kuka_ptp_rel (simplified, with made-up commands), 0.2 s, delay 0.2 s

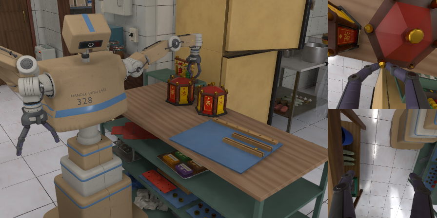R joints -5 139 19 129 -58 38 63, 290 -372 189, 0 0 -100, 0 100 0, 126, tips 0 -74 146, 0 74 147. L joints 1 115 -74 32 -55 77 53, 21 805 174, 0 1 -100, -98 -18 -1, 11, tips 0 14 145, 0 -14 146. Torso joints 376. Base. Camera 1397 -769 790, -67 64 -38, 68 73 1

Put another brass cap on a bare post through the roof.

L: PTP_REL {A1 0.84, A2 -0.23, A3 0.60, A4 0.67, A5 -1.08, A6 -1.58, A7 -0.70}
L: GRIP(0.0)
